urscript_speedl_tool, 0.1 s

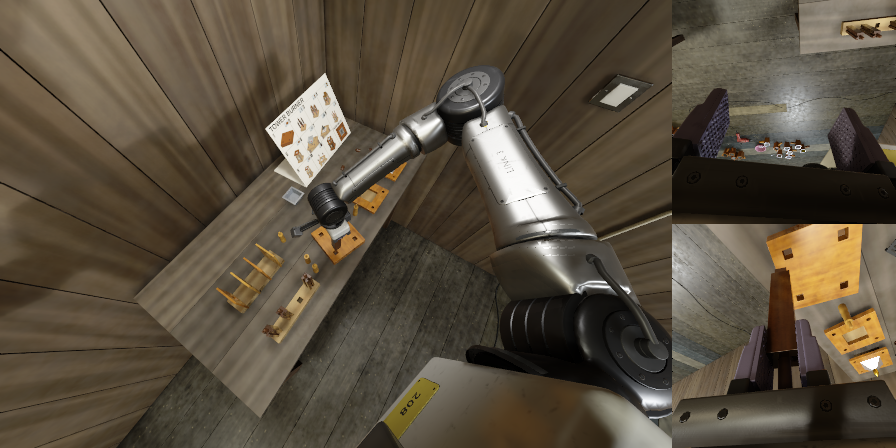R 1 607 285, 12 99 6, -50 0 86, 24. L -414 186 -162, 0 100 0, 76 0 65, 94. Base. Head -40 63. Camera 1652, 0 89 46, 100 0 0

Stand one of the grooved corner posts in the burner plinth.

speedl(in_tool([0.007, 0.038, 0.178, -0.03, 0.00, -0.35]), a=5) # right
rq_move(255) # right
speedl(in_tool([0.000, 0.000, 0.000, 0.00, 0.00, 0.00]), a=5) # left
rq_move(0) # left
set_base([0.000, 0.000, 0.00])
set_head([0.00, 0.00])
